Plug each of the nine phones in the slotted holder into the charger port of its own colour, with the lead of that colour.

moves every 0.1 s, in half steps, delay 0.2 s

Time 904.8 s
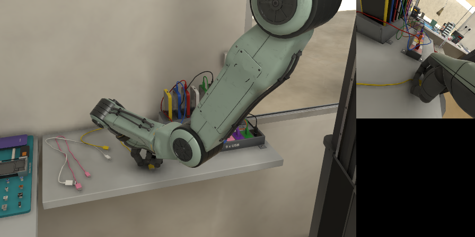C528 R476692523498599512599500515000t523548630i526562631m508554575r486552567e510624450

hold
hold
hold
hold
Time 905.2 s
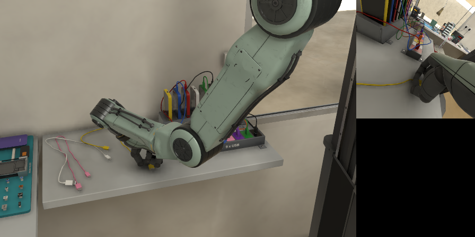C528 R476692523498599512599500515000t523548630i526562631m508554575r486552567e510624450

hold
hold
hold
hold
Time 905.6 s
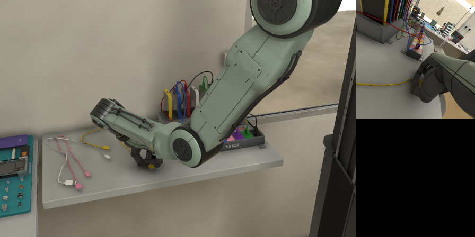C528 R476692523498599512599500515000t523548630i526562631m508554575r486552567e510624450

hold
hold
hold
hold
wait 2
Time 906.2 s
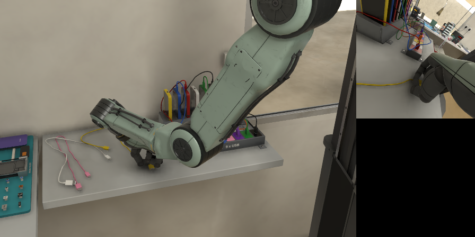C528 R476692523498599512599500515000t523548630i526562631m508554575r486552567e510624450

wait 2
Rt501511493i502490492m500499502r500499502
R500498500t500500497i500502497m500499507r500497507
Rt500490500i499512499m500497510r500498508
R500496500t500488500i499514500m499499511
R500494500t499488501i498512501r500500507
R500488500500494500500t500495500i499505500m500501504r500499505
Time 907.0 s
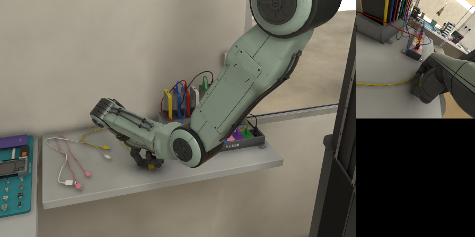C528 R476691523498599512599500515000t523547628i525565629m508553582r486549573e510624450

R500480500500486500500t500499500r500499504
R500478500501470501500m500500501
R503482500503450503500
R504486501503434503500
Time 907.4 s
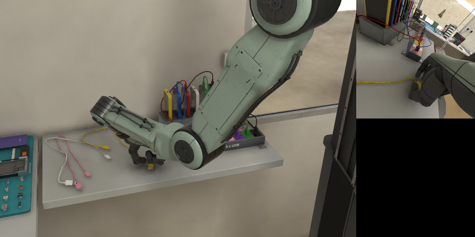C528 R476688523498599512598500520009t522536629i524577630m508552589r486548579e511625448

R504488501504424504500
R503490503503422505500
R503490503503422505500
R501492501504428504500
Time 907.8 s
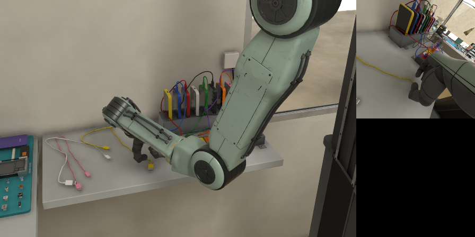C528 R476685523490599510578501563009t522536629i524577630m508552589r486548580e524633437

R501492501503434503500
R500492503503436503500
R499492504503440503500
R500494503503444503500
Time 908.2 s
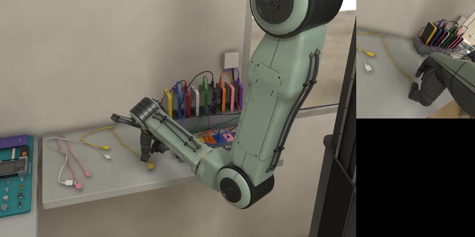C528 R476683523484599504532502595009t522536629i524577630m508552589r486548580e537636428

R500494503501444501500
R500492503501446501500
R500492503501446501500
R499494504501446501500
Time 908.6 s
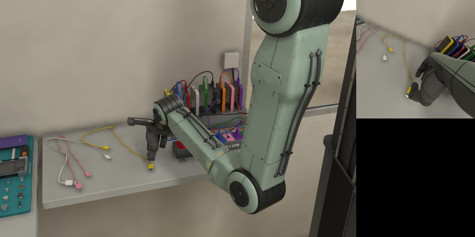C528 R476681524483598498487500599009t522536629i524577630m508552589r486548580e542637425

R499496504501446501500
R499496504501444501500
R497498503500442500500
R497502503501438499500
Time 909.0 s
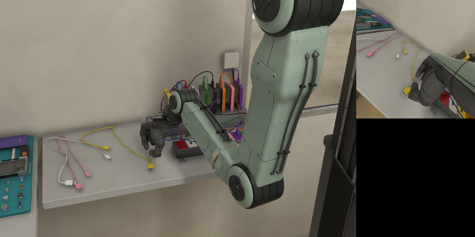C528 R476680524484598492448499586009t522536629i524577630m508552589r486548580e541637429

R498504506503434497500
R496506507503430497500
R496508504503426497500
R496508502503428497500
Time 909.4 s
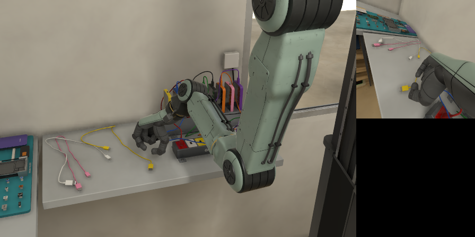C528 R475680525491599488415498552009t522536629i524577630m508552589r486548580e539634440

R497506500503434497500
R499504499501450499500
R500504500501468499500
R500502500501484499500
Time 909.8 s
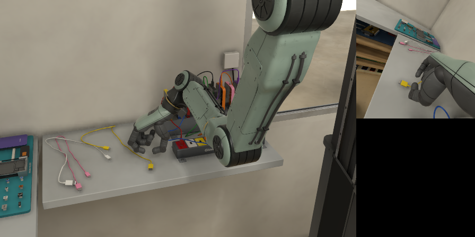C528 R475682525500599487400500500009t522536629i524577630m508552589r486548580e534628456

hold
hold
hold
R500506500500506500500t500502500i500497501
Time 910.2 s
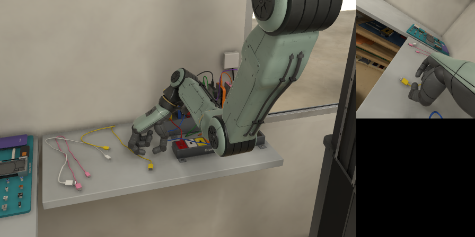C528 R475682525502599488401500485009t522536629i524577630m508552589r486548580e532626461

R503514500500512500500t500504498i500496499m500500499r500500499
R504524498500520500500t500501500i500499500m500500501r500501500
R505532497500524500500t500502499i501497499m500501500
R505534497500520500500t501507497i502492497m500500497r500500497
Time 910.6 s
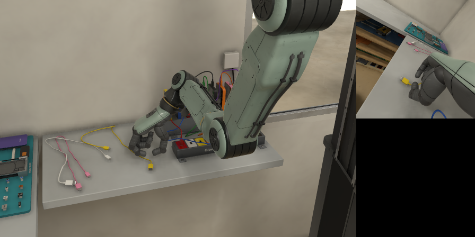C528 R475684525501599488400500491005t522539628i524574630m508552589r486548579e532627460

R504530498500514500500t500500501i500500501m500501500r500499500
R501522499500508500500i499502501m500500501
R501514499t499496502r500500502
hold
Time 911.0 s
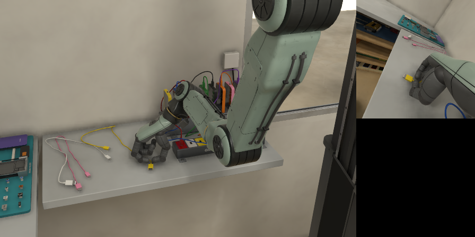C528 R476691525500599487400500505001t523542627i525571630m508553588r486548578e534629455

Rt499498501i499502501
hold
R500504500500500500500t500498501
Rt500501501i500500501
Rt500504501i501496501
hold
Rt499504500i500495500
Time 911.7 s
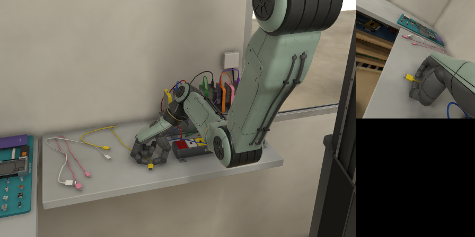C528 R476692525499599488400500505004t523540628i524573630m508553590r486548580e535629454

Rt500503500i500495500
Ri500495500
Rt500502501
Rt500503501i500496501
